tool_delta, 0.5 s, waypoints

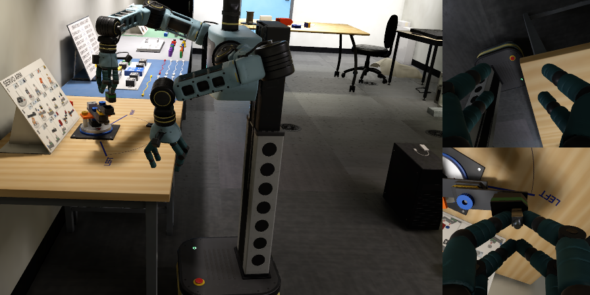R -392 438 1605, -6 100 -5, 55 -1 -84, 6, tips 19 -10 131, 19 12 131, -19 5 130, -19 -5 130. L -128 540 1213, 4 98 18, -98 0 22, 54, tips 19 35 131, 19 -35 131, -19 -35 131, -19 35 131. Base. Camera 674, 2 37 93, 100 -6 0

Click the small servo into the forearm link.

R487500502502499510494t500515493i500477487m500482489r500518489 L499500500500500500500t500499500i500500500m500500500r500500500 B500500500
